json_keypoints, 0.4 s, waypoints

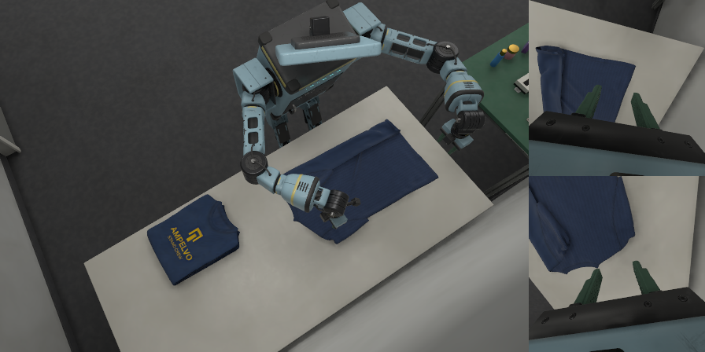R 592 -261 242, 1 2 -100, 100 -2 1, 55. L 590 311 240, 0 -1 -100, 100 0 0, 54. Base. Camera 797 -596 1623, -33 14 -93, 52 85 -5
{"right": {"points": [591.3, -263.4, 362.0, 554.4, -260.6, 241.8, 629.8, -262.0, 242.3]}, "left": {"points": [590.5, 311.4, 360.4, 626.9, 310.6, 240.2, 553.1, 310.9, 240.5]}, "base": [0.0, 0.0, 0.000]}

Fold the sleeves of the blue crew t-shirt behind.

{"right": {"points": [592.3, -265.3, 301.1, 555.0, -262.8, 181.0, 630.4, -264.2, 181.2]}, "left": {"points": [591.7, 311.4, 299.1, 627.3, 310.6, 178.7, 553.5, 310.8, 179.5]}, "base": [0.3, 0.0, 0.000]}
